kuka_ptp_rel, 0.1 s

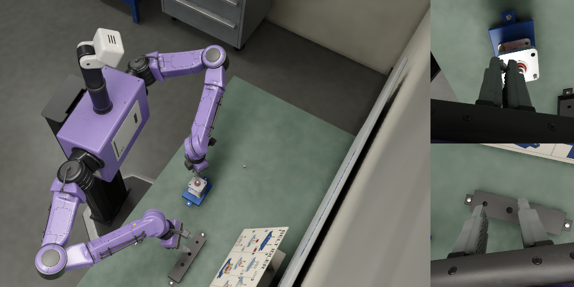R joints 104 79 64 134 41 66 32, 473 -245 136, 51 14 -85, 26 -97 0, 41. L joints 109 27 67 117 75 83 119, 387 43 129, 0 0 -100, 85 -53 0, 9. Torso joints 815. Base. Camera 706 -690 1775, -16 47 -87, 92 38 4

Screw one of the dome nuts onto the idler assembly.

R: PTP_REL {A1 0.00, A2 0.10, A3 -0.01, A4 0.05, A5 -0.01, A6 -0.03, A7 -0.03}
L: PTP_REL {A1 -0.26, A2 -0.25, A3 -0.07, A4 -0.10, A5 -0.23, A6 -0.17, A7 0.30}
L: GRIP(0.0)
